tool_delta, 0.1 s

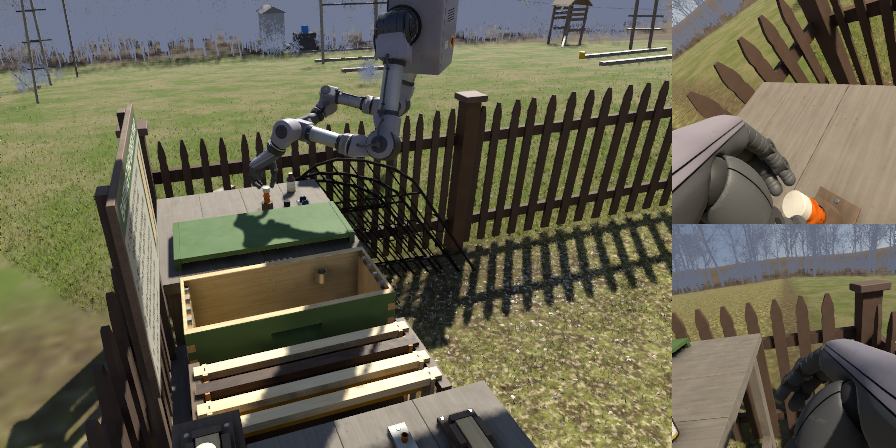R -154 657 1995, -7 71 -70, -99 -11 -1, 48, tips 15 15 124, 23 79 125, 5 78 125, -11 40 66, -27 37 60. L -249 675 1577, 6 100 -1, 98 -6 -21, 27, tips 15 -26 124, 22 -69 125, 5 -68 125, -11 -40 66, -27 -37 59. Base. Camera 783, 0 47 88, 100 1 0

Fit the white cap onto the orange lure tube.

R500500500500500500499t500499500i500500500m500500500r500500500l500500500 L499499495491500500493t500496500i500505500m500505500r500500500l500500499 B500500500
